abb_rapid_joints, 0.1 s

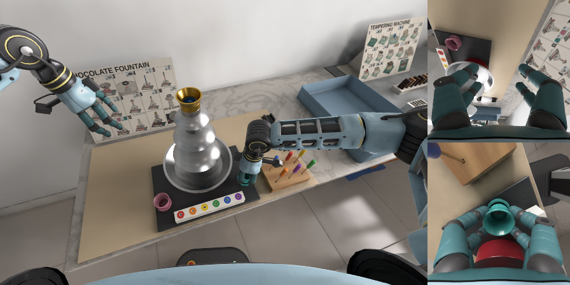R joints 84 42 -110 113 -105 70 91, 392 -132 71, 0 0 -100, -96 27 0, 31, tips 19 -23 131, 19 24 131, -19 23 130, -19 -23 130. L joints 82 68 -71 104 -83 89 61, 483 280 279, 11 -23 -97, 91 42 0, 65, tips 18 40 131, 19 -41 131, -19 -40 131, -19 40 131. Torso joints 730. Base. Head -3 54. Camera 127 -3 641, 59 -3 -81, -5 -100 0
T_ROB_R: MoveAbsJ [83.7,41.7,-110.2,113.2,-104.7,69.8,90.6], vmax, fine, tool0;
T_ROB_R: g_MoveTo 31.4;
T_ROB_R: Set_thumb [18.5,-23.5,130.6];
T_ROB_R: Set_index [18.6,24.1,130.6];
T_ROB_R: Set_middle [-18.6,22.9,130.4];
T_ROB_R: Set_ring [-18.6,-22.9,130.3];
T_ROB_L: MoveAbsJ [81.7,67.9,-70.5,103.9,-83.0,89.1,61.0], vmax, fine, tool0;
T_ROB_L: g_MoveTo 64.6;
T_ROB_L: Set_thumb [18.3,40.2,131.1];
T_ROB_L: Set_index [18.6,-40.6,131.2];
T_ROB_L: Set_middle [-18.6,-39.6,130.9];
T_ROB_L: Set_ring [-18.6,39.5,130.7];
Set_torso [730.3];
Set_base [0.0,0.0,0.0];
Set_head [-2.7,53.9];

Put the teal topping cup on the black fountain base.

T_ROB_R: MoveAbsJ [82.9,41.2,-110.6,112.4,-105.5,69.1,90.7], vmax, fine, tool0;
T_ROB_R: g_MoveTo 16.0;
T_ROB_R: Set_thumb [18.0,-16.2,128.6];
T_ROB_R: Set_index [19.6,13.7,127.6];
T_ROB_R: Set_middle [-17.6,13.3,127.6];
T_ROB_R: Set_ring [-17.6,-14.4,127.5];
T_ROB_L: Set_thumb [18.3,40.0,131.1];
T_ROB_L: Set_index [18.6,-40.7,131.3];
T_ROB_L: Set_middle [-18.6,-39.8,130.9];
T_ROB_L: Set_ring [-18.6,39.7,130.7];
Set_base [0.1,0.0,0.0];
Set_head [-2.8,53.9];
